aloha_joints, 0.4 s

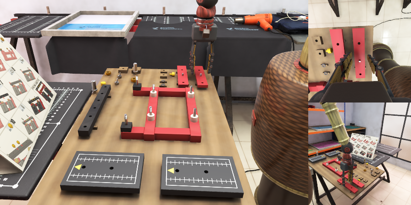R joints 37 12 41 105 0 22 44, 387 -269 66, 0 0 -100, -99 -15 0, 54. Torso joints 261. Camera 370 729 461, 18 -85 -50, -98 -21 -1
[0.648, 0.210, 0.713, 1.834, -0.005, 0.383, 0.774, 0.41, 0.261]

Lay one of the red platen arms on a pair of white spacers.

[0.647, 0.251, 0.735, 1.812, -0.006, 0.343, 0.775, 0.23, 0.261]
